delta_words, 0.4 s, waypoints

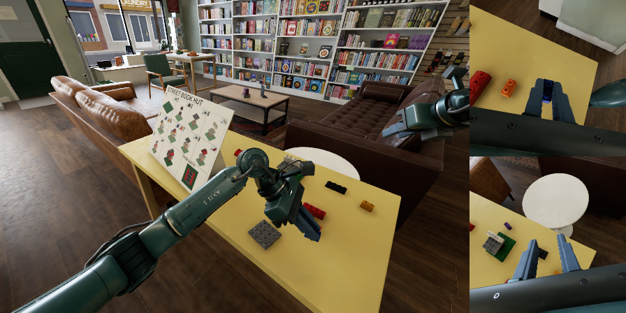R 413 218 442, 1 70 71, 100 1 -3, 29. L 177 375 267, 67 66 -33, -45 1 -89, 14. Base. Camera 452, 0 55 84, 100 0 0

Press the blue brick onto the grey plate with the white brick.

R right 0 tipaway 0 L left 2 up 33 away 99 ccw 28 close 14 B500500500
